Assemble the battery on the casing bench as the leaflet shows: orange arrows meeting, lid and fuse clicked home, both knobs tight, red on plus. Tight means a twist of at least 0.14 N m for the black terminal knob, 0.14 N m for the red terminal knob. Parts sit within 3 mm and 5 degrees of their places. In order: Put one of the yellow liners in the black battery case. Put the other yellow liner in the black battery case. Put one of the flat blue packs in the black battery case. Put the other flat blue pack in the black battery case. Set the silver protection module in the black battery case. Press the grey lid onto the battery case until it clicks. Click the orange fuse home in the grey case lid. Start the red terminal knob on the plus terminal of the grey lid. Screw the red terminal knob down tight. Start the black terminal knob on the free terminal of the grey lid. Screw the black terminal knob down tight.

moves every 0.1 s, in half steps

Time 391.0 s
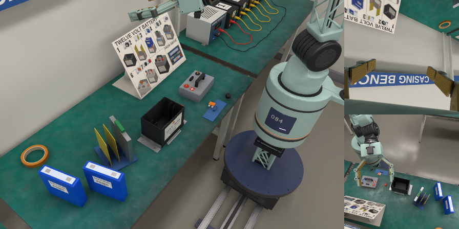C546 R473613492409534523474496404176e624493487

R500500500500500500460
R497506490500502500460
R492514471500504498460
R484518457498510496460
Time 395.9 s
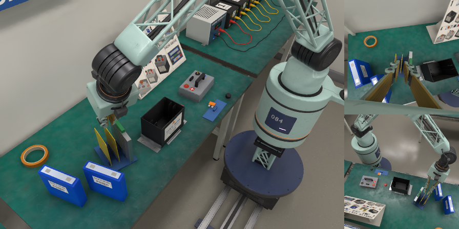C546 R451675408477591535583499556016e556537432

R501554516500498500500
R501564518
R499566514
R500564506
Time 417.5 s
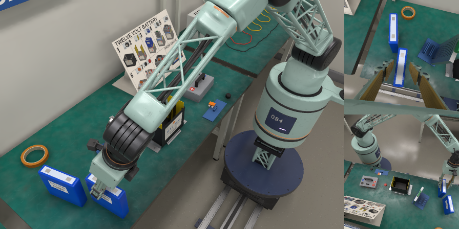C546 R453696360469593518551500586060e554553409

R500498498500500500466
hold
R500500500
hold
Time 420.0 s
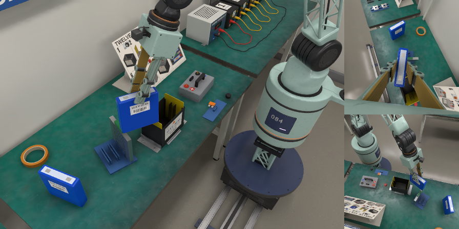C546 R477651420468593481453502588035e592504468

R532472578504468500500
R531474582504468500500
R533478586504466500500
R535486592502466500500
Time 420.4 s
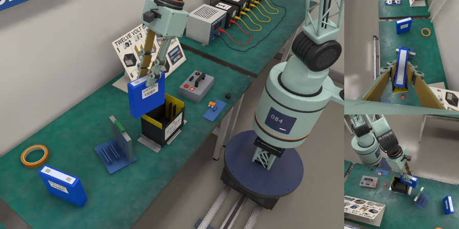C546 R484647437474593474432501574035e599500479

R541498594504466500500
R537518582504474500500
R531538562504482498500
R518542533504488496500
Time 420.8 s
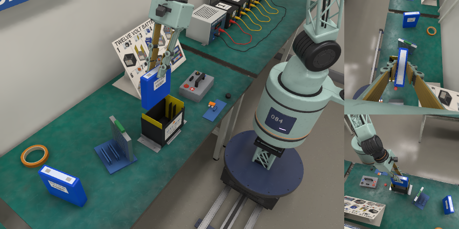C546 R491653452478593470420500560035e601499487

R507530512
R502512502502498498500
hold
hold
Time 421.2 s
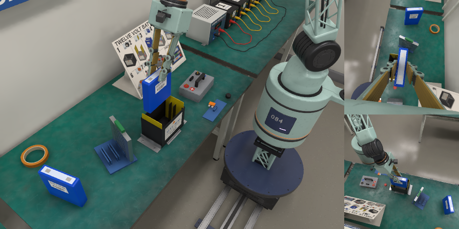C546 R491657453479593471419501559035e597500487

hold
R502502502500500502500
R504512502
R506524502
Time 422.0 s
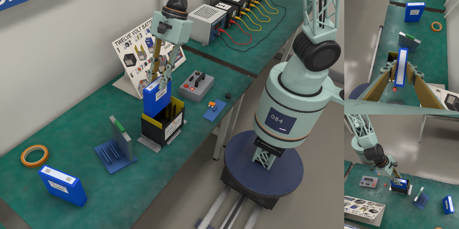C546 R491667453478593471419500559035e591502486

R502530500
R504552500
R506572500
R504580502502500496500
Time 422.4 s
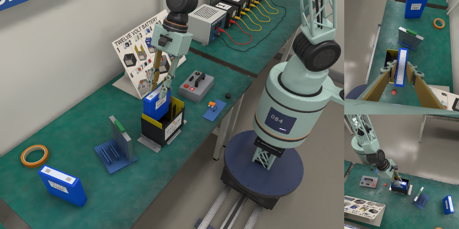C546 R492681453477593471419499559035e582506485

R504576502
R502560500
R502542502
R502524502500500500500
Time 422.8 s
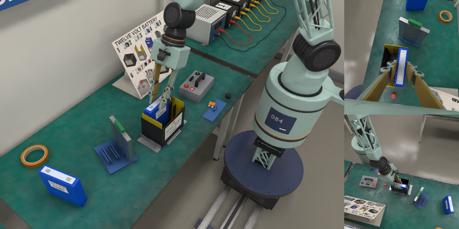C546 R491694453479593471419500559035e570513484

R500516502
hold
hold
R502498500
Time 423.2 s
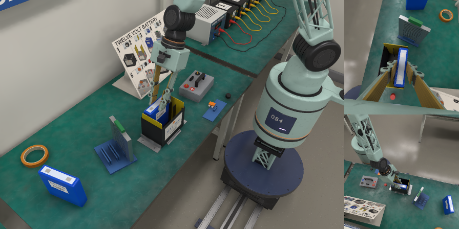C546 R491695453478593471419499559035e568514484

R500494500
hold
hold
R502494502
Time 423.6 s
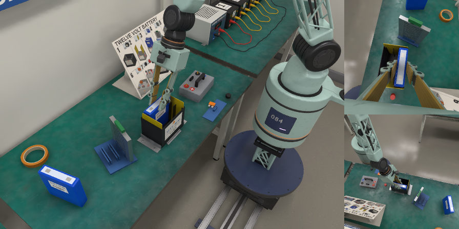C546 R491695453478593471419499559035e568514484

R502500500500500500510
hold
hold
hold
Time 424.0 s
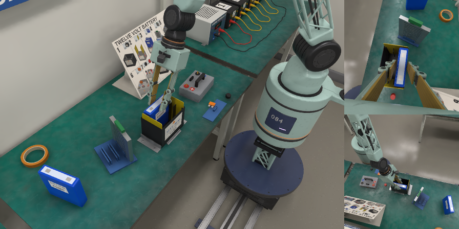C546 R491695453478593471419499559045e568514484

R500500500
R498484500
R496464498500500502515
R485444483500502502500
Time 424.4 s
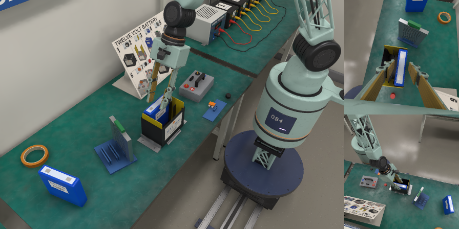C546 R491690453477593471419499559060e571512484

R468434462500508502500
R451444443500516500500
R444462431498524500500
R440482427498528500500
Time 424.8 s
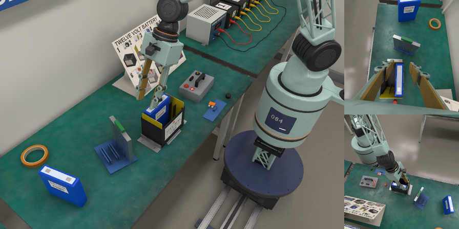C546 R480680441474593474428499569060e576510479

R444488431498530502500
R445492437498530504500
R447494441496530504500
R449496443496528504500
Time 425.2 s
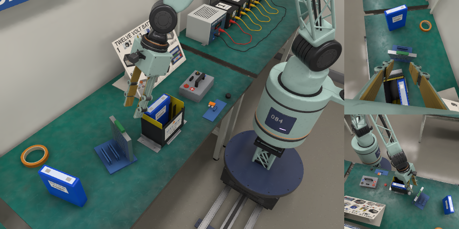C546 R469678428469593480445500583060e573513469

R451496443498526504500
R453496445498526504500
R453496445498526504500
R451496443498528504500
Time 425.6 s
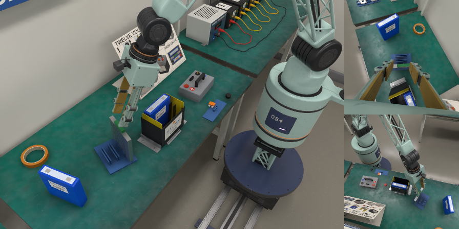C546 R459677417465593486461500592060e569517461

R447496439498528504500
R442496433498530504500
R436496428498532506500
R428494418498538506500
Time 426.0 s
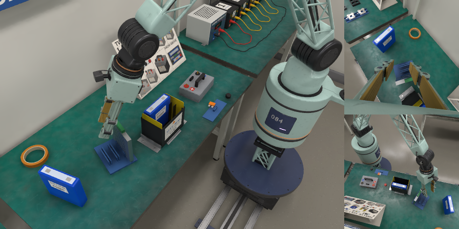C546 R446676402462592494484500599060e563524450

R419494409498542506500
R413494403500544506500
R411496405500546508500
R415500409500544508500
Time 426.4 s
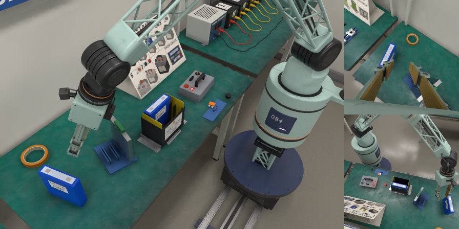C546 R429675382461592507517500599060e552539433

R419508413500540508500
R432524428500532508500
R447538445500520508500
R466540468500510506500
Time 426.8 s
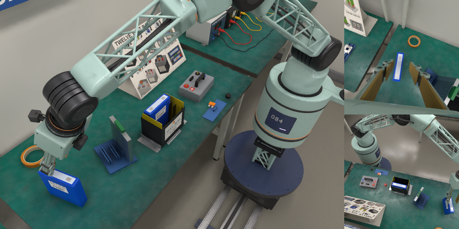C546 R416680369462591516537499593060e541561418

R485534485500504504500
R498522498
hold
hold
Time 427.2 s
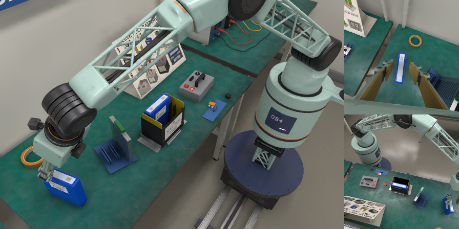C546 R415684368461591516538500593060e539565416

R500500500
hold
hold
R500516500
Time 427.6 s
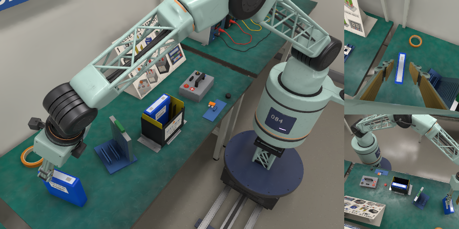C546 R415684368461591516538500593060e539565416

R502534500
R502552500
R500552500
R498540498
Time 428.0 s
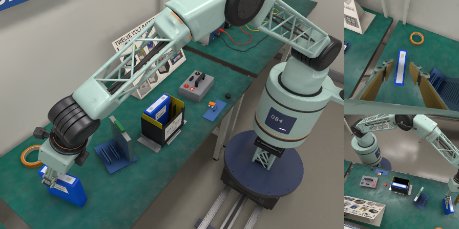C546 R415694368461591516538500593060e537568415

R498526500
R500512500
R500504500
hold
R500498500500500500466
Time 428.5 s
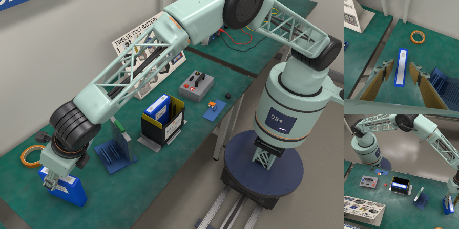C546 R415696368461591516538500593060e536570414

hold
R500500500
hold
hold
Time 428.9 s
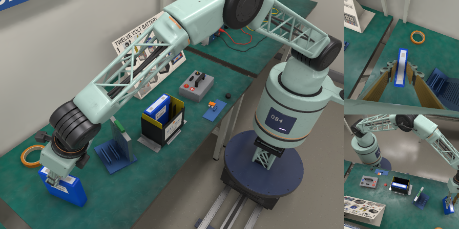C546 R415696368461591516538500593035e536570414

hold
hold
hold
R500478500
R498450500
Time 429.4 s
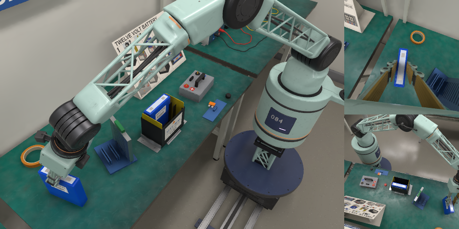C546 R415695368461591516538499593035e537569414

R498404500498494502500
R500374500498488504500
R517360515498480504500
R536372528500472500500
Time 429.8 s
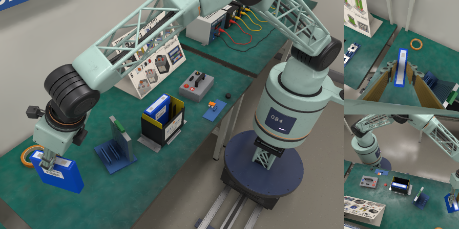C546 R416672369459591511527501596035e542557420

R557402549502470500500
R571428562502470498500
R582448573504468496500
R588454577504468494500
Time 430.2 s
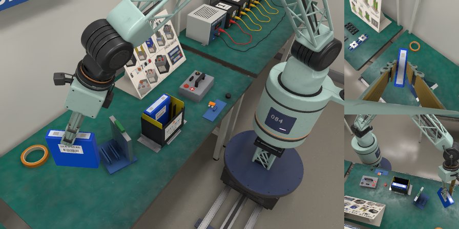C546 R431659382456590499502502600035e558533435

R590464579504468494500
R592470581504466494500
R592470581504464494500
R592470581506464494500
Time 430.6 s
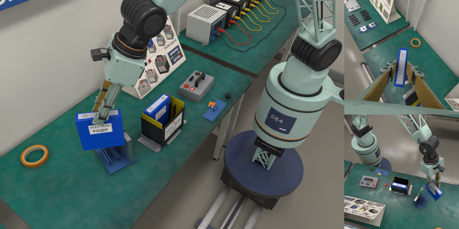C546 R451654399458590488476502597035e574516452

R588472577506466496500
R584474573504468496500
R578474568502470496500
R576474566504470496500
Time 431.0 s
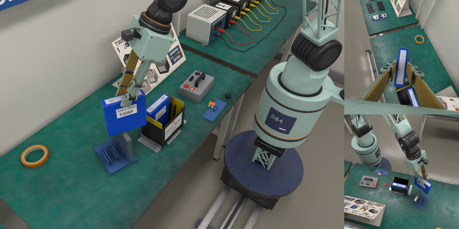C546 R468650414462590478453501588035e588506466

R575476564504470498500
R576476566504470498500
R578478570502470496500
R580480573502468496500
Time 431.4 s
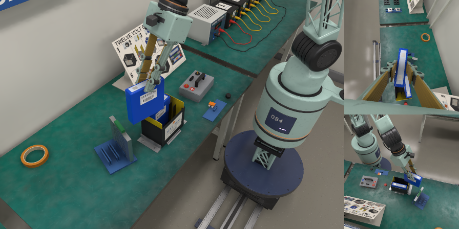C546 R485646428468590471434501575035e601499477

R586490575502470500500
R590504575502472498500
R579524562504478496500
R558542543504484494500
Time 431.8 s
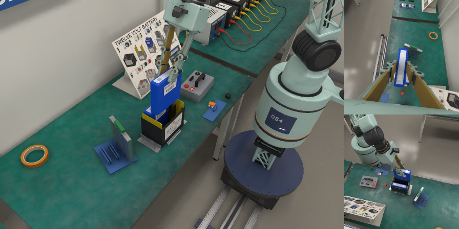C546 R502650443473590466421500562035e612495486

R533544520502490496500
R512532509
R502512504502498498500
R498500500
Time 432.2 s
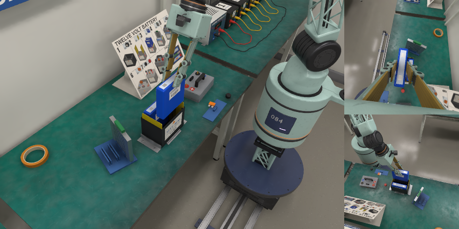C546 R504657445476591467419500559035e608496486

hold
hold
R502494502
R500502500
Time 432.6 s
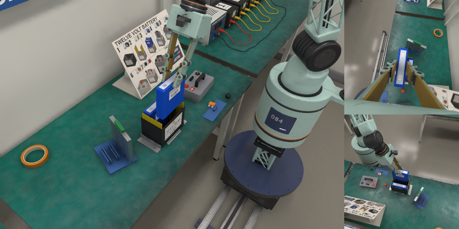C546 R504657444475591466420500559035e608496486

R500512500498500500500
R502526500
R504534502
R502534500
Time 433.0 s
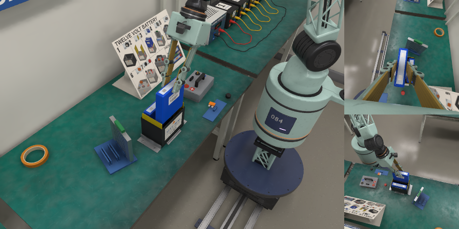C546 R504664444474590465420500559035e603498485

R502530500
R502528502
R504536502
R504556502
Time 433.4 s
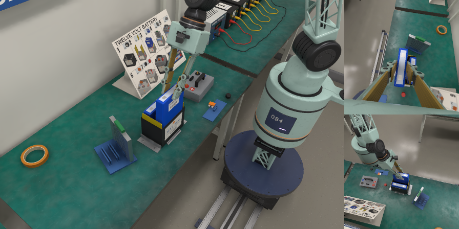C546 R504672444474590465420500559035e596500484

R506576502500500496500
R504582500
R504574500
R502558500
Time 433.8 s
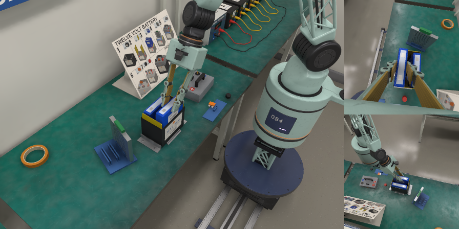C546 R504689444474590465420500560035e581507482

R502542502500500498500
R502524502
R502514502500500500500
hold
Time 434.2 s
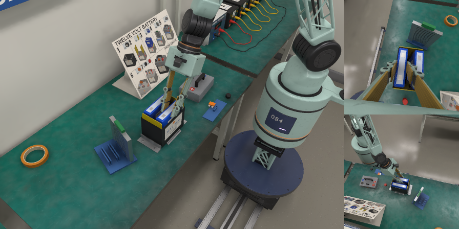C546 R504695444475590465419501559035e573511481

hold
hold
R500494502
hold
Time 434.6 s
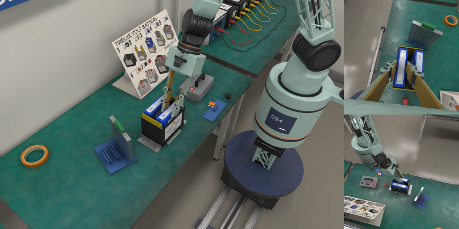C546 R504695444475590465419501559035e573511481

hold
hold
R502494502500500500500
hold
hold
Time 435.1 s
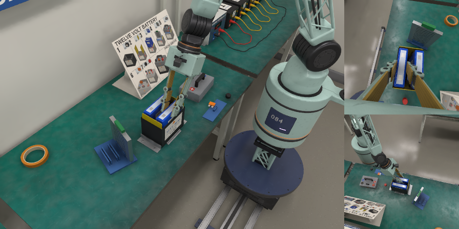C546 R504695444475590465419501559035e573511481

R500494500
R500500500500500500510
hold
hold
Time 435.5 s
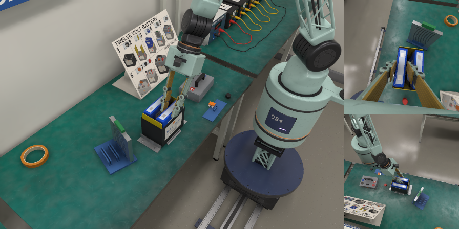C546 R504695444475590465419501559045e573511481

hold
R500498500
R500484498500500502500
R498464498
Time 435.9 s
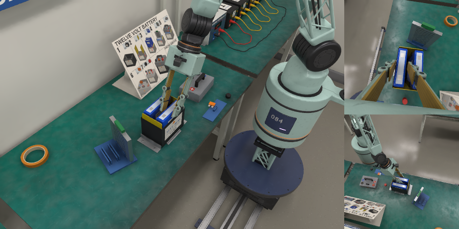C546 R504694444475590465419501559045e574510481

R496436496
R488420493500502500532
R471426482502506500500
R448446471502510498500
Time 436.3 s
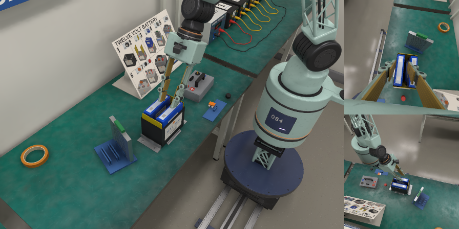C546 R501679443473590466421500561046e587504482

R426468460502514496500
R416480455502516498500
R409490451502520498500
R405496449502522498500
